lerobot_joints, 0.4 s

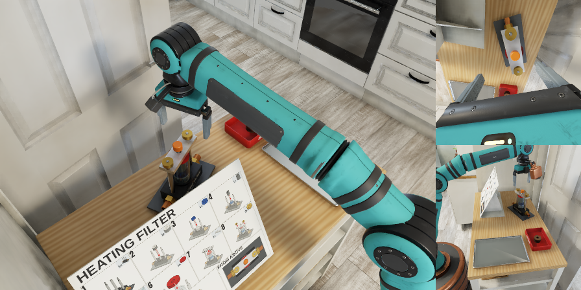R joints -24 17 62 0 101 75, 742 304 264, 0 0 -100, 78 62 0, 110. Camera 154 507 893, 59 -30 -75, -45 -89 0
{"j1.pos": -24.2, "j2.pos": 16.6, "j3.pos": 61.6, "j4.pos": -0.3, "j5.pos": 101.5, "j6.pos": 75.4, "grip.pos": 100}

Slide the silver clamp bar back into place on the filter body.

{"j1.pos": -19.6, "j2.pos": 11.6, "j3.pos": 66.2, "j4.pos": -0.4, "j5.pos": 102.0, "j6.pos": 70.8, "grip.pos": 100}
